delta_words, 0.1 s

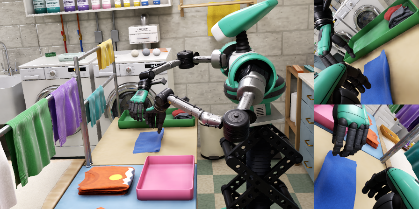R -117 575 1704, -4 99 -11, -39 -12 -91, 36, tips 15 21 125, 21 72 126, 4 72 126, -12 73 121, -28 75 109. L -42 583 1565, -16 98 9, 25 13 -96, 36, tips 15 -21 125, 21 -72 125, 4 -73 126, -12 -73 122, -28 -75 109. Base. Camera 675, -2 29 96, 100 8 0

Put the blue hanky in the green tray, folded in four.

R left 12 down 15 near 19 tipaway 2 ccw 7 tipright 1 close 1t500500500i500500500m500500500r500500500l500500500 L right 1 down 12 away 15 tipnear 2 cw 6 tipleft 1 close 1t500500500i500500500m500500500r500500500l500500500 B500500500
